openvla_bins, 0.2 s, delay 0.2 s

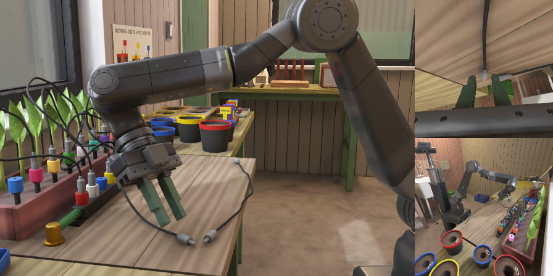R -60 128 678, 46 86 -24, 68 -16 72, 24. Base. Camera 314, 0 -98 -22

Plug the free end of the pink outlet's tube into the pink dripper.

134 133 125 120 139 122 56 128 128 128
